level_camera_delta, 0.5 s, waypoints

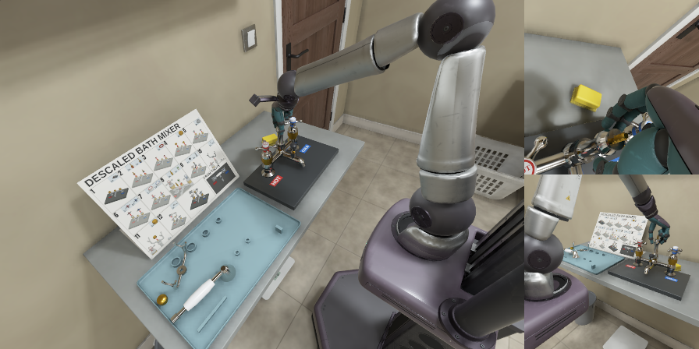R 20 509 741, 1 100 -1, -17 1 99, 33, tips 14 23 124, 24 71 126, 6 71 125, -10 40 64, -21 39 57. Base. Camera 1504, -6 71 71, 100 9 0

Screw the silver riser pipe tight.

R500500501500386500501t500500500i500500500m500500500r500500502l500500502 B500500500
